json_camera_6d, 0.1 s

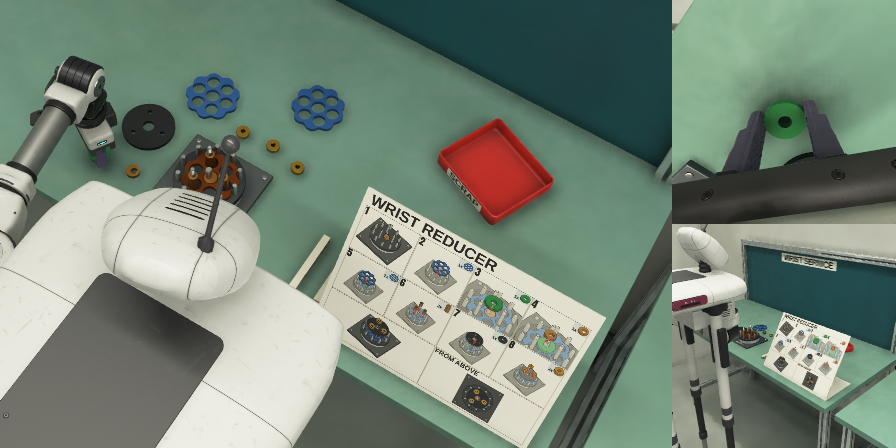R -442 -134 2054, -7 48 88, -49 -78 39, 39. Base. Camera 1791, 7 -47 -88
{"arm": {"position": [-0.442, -0.134, 2.054], "rotation": [-0.871, 0.396, -0.290, -0.485, -0.785, 0.386], "gripper": 0.039}, "base": [0.000, 0.000, 0.000]}

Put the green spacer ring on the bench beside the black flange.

{"arm": {"position": [-0.442, -0.130, 2.062], "rotation": [-0.871, 0.396, -0.290, -0.485, -0.786, 0.383], "gripper": 0.029}, "base": [0.000, 0.000, 0.000]}
